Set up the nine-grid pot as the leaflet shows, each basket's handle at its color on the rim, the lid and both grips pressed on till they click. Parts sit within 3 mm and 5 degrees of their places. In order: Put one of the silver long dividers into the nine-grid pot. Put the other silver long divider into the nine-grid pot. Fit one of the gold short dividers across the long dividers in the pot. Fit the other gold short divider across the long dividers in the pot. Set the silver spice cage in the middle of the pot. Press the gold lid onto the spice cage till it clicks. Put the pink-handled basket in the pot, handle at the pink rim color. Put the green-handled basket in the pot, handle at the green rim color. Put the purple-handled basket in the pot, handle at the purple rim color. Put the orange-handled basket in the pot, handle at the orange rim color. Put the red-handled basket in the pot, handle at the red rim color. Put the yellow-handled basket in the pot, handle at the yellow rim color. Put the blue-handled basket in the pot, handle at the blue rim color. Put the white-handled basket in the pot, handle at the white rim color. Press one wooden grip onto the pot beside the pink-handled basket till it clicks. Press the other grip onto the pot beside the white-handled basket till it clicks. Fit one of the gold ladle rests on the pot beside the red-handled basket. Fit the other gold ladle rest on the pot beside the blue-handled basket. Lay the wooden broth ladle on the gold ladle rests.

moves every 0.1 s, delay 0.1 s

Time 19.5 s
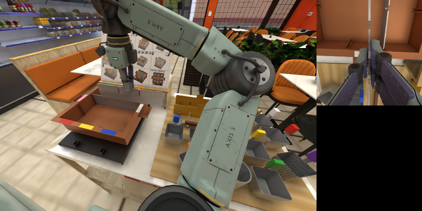C541 R465555339498600501522499598002e544531310

R449501491500502501500e461502519
R450502491500502502500e461506519
R461506493500502502500e472506513
R475508495
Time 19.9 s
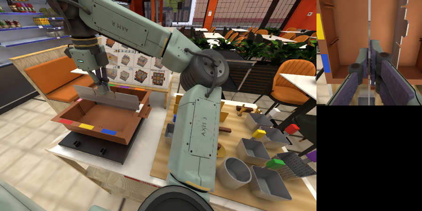C541 R445557335497600501525500597002e528532317

R489505498
R497501500500500501500
R500499500
hold
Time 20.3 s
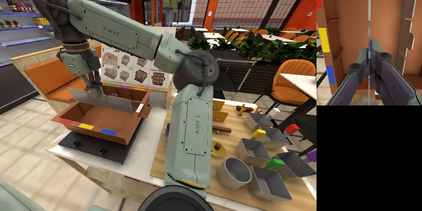C541 R442558335495600501525500597002e526532318

hold
hold
R501502500
R501505500
R502509500
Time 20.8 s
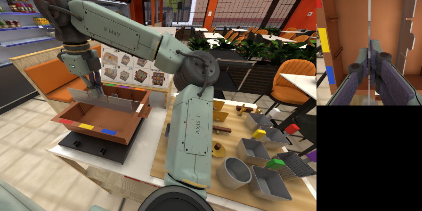C541 R442560335495600501525500597002e527533318

R502513499
R501517500500500498500
R498521501499500496500
R498525501499500496500
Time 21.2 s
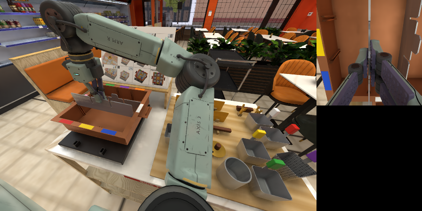C541 R442568335498600501525500597002e527536320

R498526500
R499523500500500499500
R500518500
R500513500
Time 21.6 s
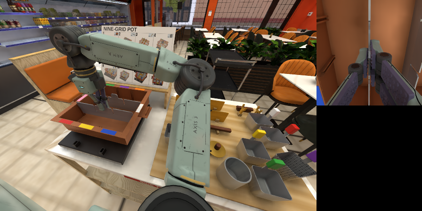C541 R441578335500600500525499597002e528539322

R500508500
R500503500
hold
hold
R500501500500500500510
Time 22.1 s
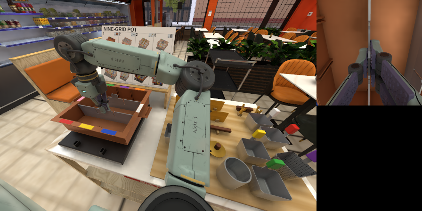C541 R441581335500600501525499597002e528540322

R500501500500500500508
hold
hold
hold
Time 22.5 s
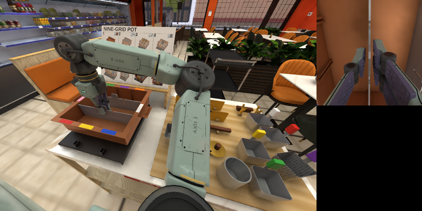C541 R441581335500600501525499597014e528540322

hold
hold
hold
R500490500
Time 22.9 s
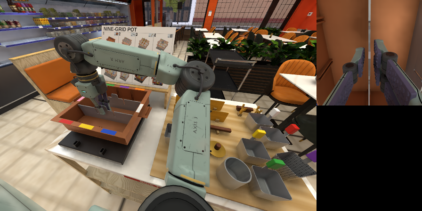C541 R441581335500600501525499597014e528540322

R501479500500500500516
R507470499
R516466499
R532476500499500500500
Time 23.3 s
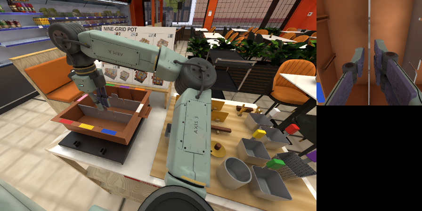C541 R443571335500600501525499597021e529536320

R546488502
R554497505
R555501507
R555503508
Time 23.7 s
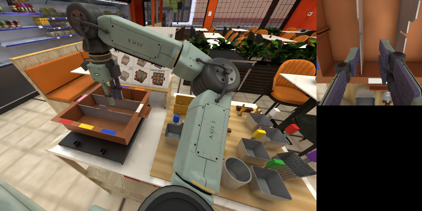C541 R463566336500600500525500597030e547539314

R553504508
R554504508e538510478
R554504508e537504471
R554504507e534504470
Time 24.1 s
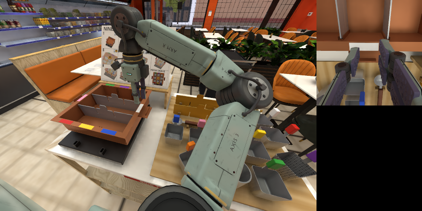C541 R487567340499600500525500597030e564543304

R554504507e531500466
R555504508e528500466
R554504508e524497464
R553504508e521500468
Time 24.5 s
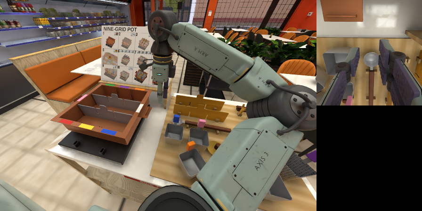C541 R511569343500600500525501597030e577543289

R553504507e518506474
R552504507e514500473
R553505508e512500474
R552505507501500499500e511506482
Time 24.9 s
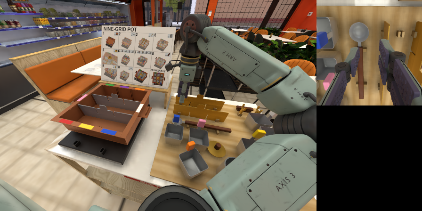C541 R535571346500600499525501597030e584544277

R551507507e509504482
R540509506e505496483
R525509504e503497488
R512506502
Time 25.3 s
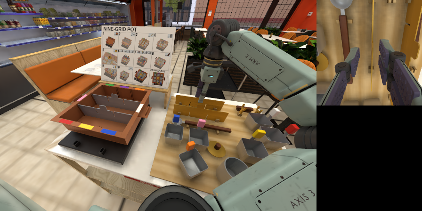C541 R554575349500600500525500597030e587545271

hold
hold
hold
hold
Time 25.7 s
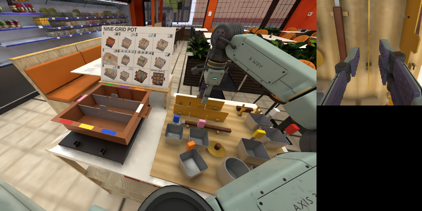C541 R556576349500600500525500597030e587545270

R500508500
R500516500
R500522500
R499524500
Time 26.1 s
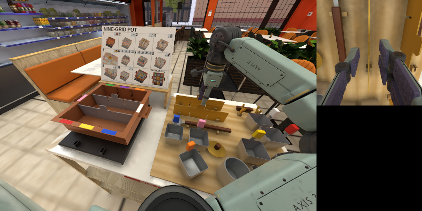C541 R556580349501600500525500597030e588548270

R500523500
R500521500
R500516500
R500510500
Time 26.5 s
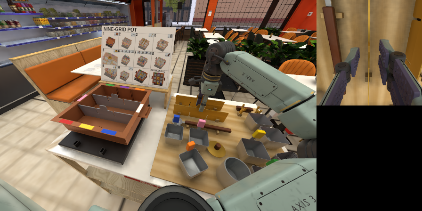C541 R556590349500600500525500597030e590553269

R500505500
hold
hold
R500500500500500500470
hold
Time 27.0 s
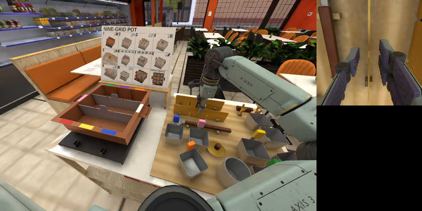C541 R556592349500600500525500597030e590553269

hold
hold
hold
hold
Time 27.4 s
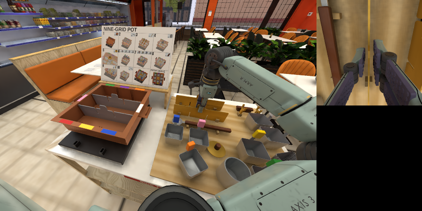C541 R556592349500600500525500597004e590553269

hold
hold
hold
hold
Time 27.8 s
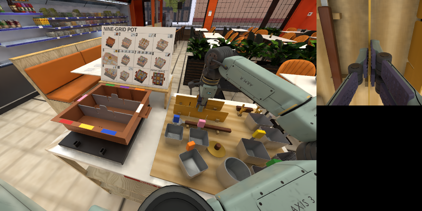C541 R556592349500600500525500597002e590553269

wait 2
R500490500
R498480500
R490470500500497501500
R481463500500493502500
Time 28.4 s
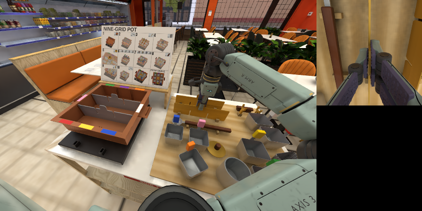C541 R555586349500600500524500597002e589550270

R471464501500490502500
R461467501499487503500
R457470501499485503500
R455471501500483503500
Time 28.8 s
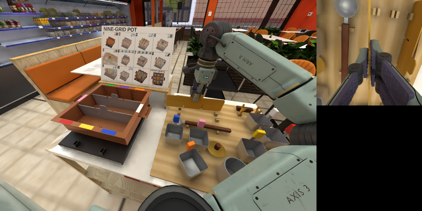C541 R541571350496600499507502600002e583543278

R453474500500483503500
R452477499500484502500
R451481498501483501500
R450485498501482501500
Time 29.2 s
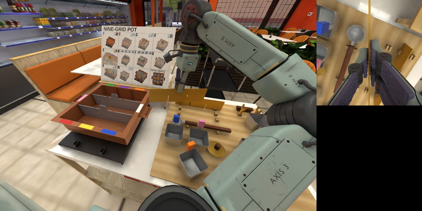C541 R520561349494600497481501598002e574538289

R450489498501483500500
R449491498501483500500
R450493497501482499500
R450493498500482499500
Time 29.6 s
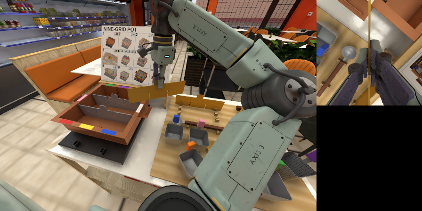C541 R497556348495600497455500590002e562535300

R450493499500482500500
R451494499501482500500
R452493500501483500500e463493518
R453493501501483501500e462494516
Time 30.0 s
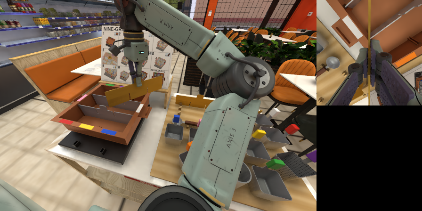C541 R475554348497600496432501574002e545532310

R454494502502482501500
R454494502502482500500
R455496502501483500500
R454499502501482500500
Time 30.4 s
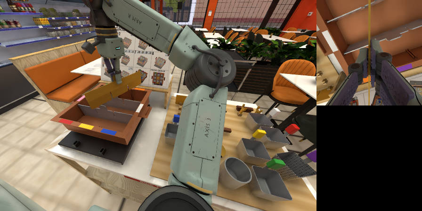C541 R455551349498600497415500552002e526531317

R457505501500483501500
R460511500499484501500
R471515500499488500500
R483516500500493500500
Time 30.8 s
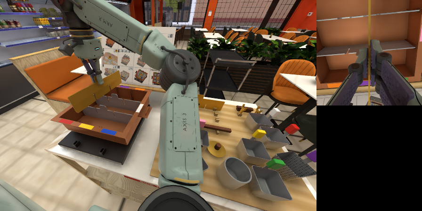C541 R436555349499600496404500529002e511534321

R494510500
R500503500
hold
hold
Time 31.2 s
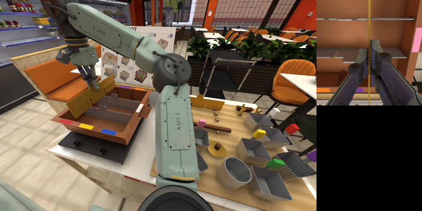C541 R433559349499600496403500525002e511536322

R500501500
R500505500
R501509501
R501513502500499500500
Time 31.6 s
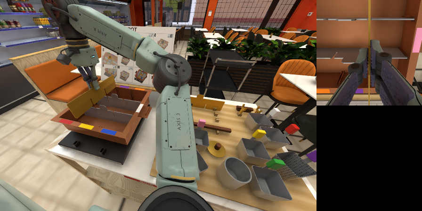C541 R433560349499600496403500526002e512537323

R500517500501499500500
R500521498503500499500
R500524498503500499500
R500526498502500499500
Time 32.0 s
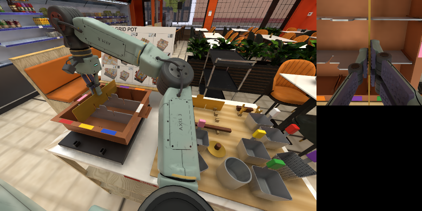C541 R433569349500600499403500525002e515540325

R500523499
R500518500
R500513500
R500508499
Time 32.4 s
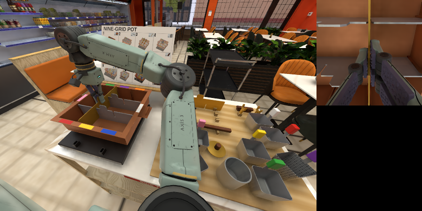C541 R433579349501600500403501525002e517544326

R500503499
R500500500501500500500
hold
hold
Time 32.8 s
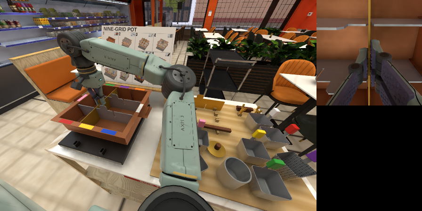C541 R433581349500600500403500525002e517544326

R500501500500500500510
R500501500500500500508
hold
hold
hold
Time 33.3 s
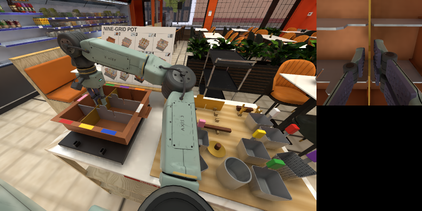C541 R433581349500600500403500525014e517545326

hold
hold
hold
hold
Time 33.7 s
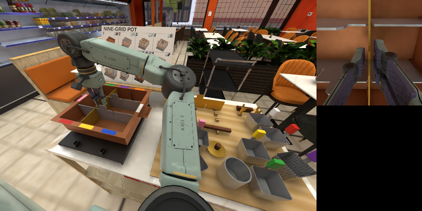C541 R433581349500600500403500525014e517545326

R500490500
R501479500500501500500
R503470501500503500500
R508468502500507500516
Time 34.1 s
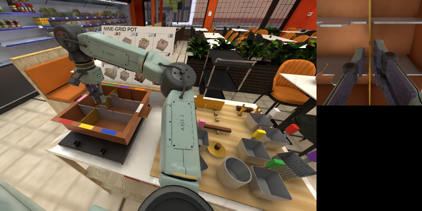C541 R434573349500600500404500527014e516541325

R518475504501512501500
R529486505500516501500
R540494505500518500500
R548499505500518500500
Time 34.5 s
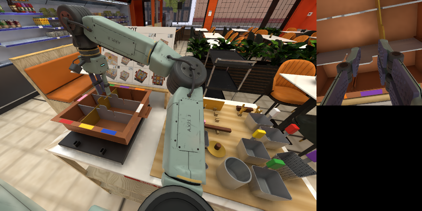C541 R446565351499600501412499548030e526537321

R552500504499518500500e544496485
R553502504499517499500
R552503503499516499500
R552503504499517499500
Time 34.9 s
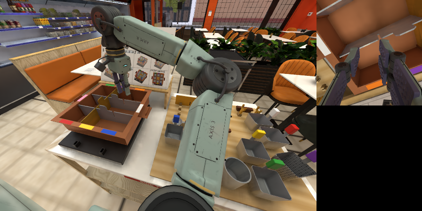C541 R469566352499600500428499569030e545537314

R554503505499518499500
R553503505500517499500
R553503505500517499500
R553503505499518500500
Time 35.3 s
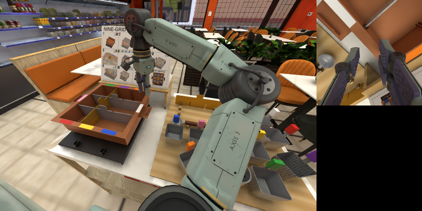C541 R492568355500600500449500586030e561538304

R553504506499518500500
R553504508500518499500
R552504509500517499500
R551503510500516499500
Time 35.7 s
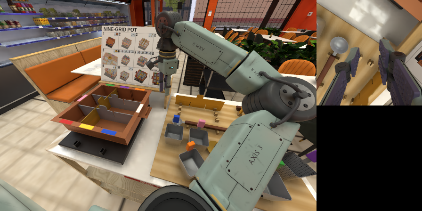C541 R516569358500600500474500596030e572541294

R551504512500516499500
R552504514500517500500
R550504515500517500500
R551504516501517499500
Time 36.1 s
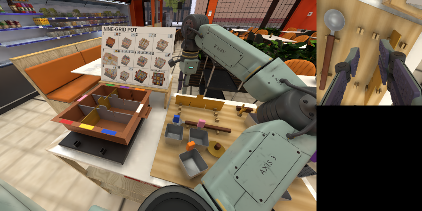C541 R539571364499600499499501600030e577543289

R550505517501517499500
R547506515500516500500
R537509512500512500500
R524510508501508499500
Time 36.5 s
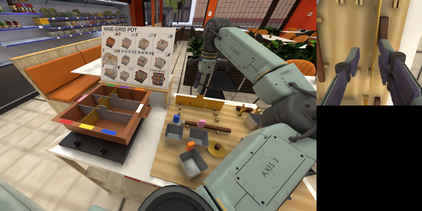C541 R559574370499600499522501598030e578545288

R511506504
hold
hold
hold
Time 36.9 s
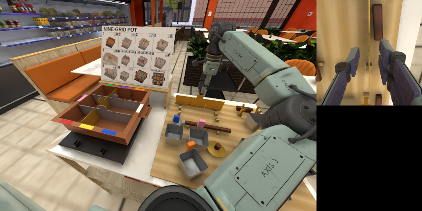C541 R562576371500600500525500597030e579545288

hold
R499508501
R499516501
R500522500
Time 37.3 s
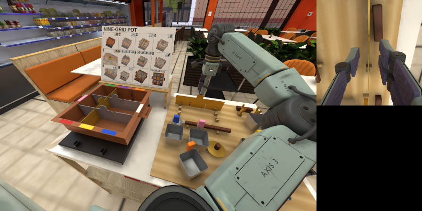C541 R561579371500600500525500597030e580547287

R500524500
R500523500
R500520500
R501516500
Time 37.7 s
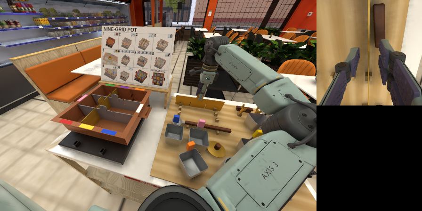C541 R561589371500600500525500597030e582552286

R500511500
hold
R500501500
R500500500500500500470
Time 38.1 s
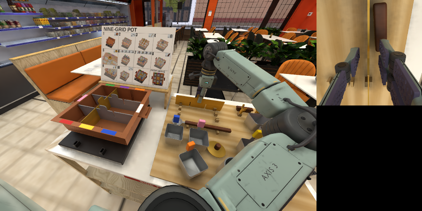C541 R561592371500600500525500597030e583553286

hold
hold
hold
hold
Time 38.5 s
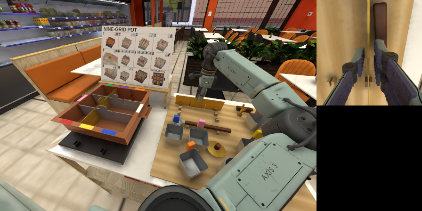C541 R561592371500600500525500597007e583553286

hold
hold
hold
hold
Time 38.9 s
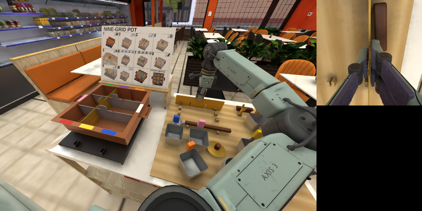C541 R561592371500600500525500597003e583553286

hold
R500490500
R499480499500499500500
R495472493500495500500
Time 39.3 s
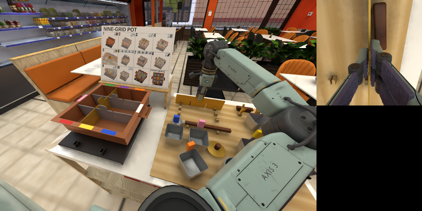C541 R561588371500600500524500597002e582551286

R491468487499490500500
R486471483498486500500
R480475481498484501500
R474477481498483502500
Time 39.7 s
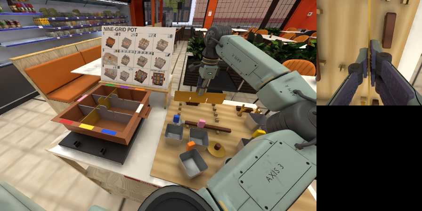C541 R555576364500600498505502600002e581546284

R468476482498483502500
R461476484499483502500
R457477485499484503500
R454479485499485503500
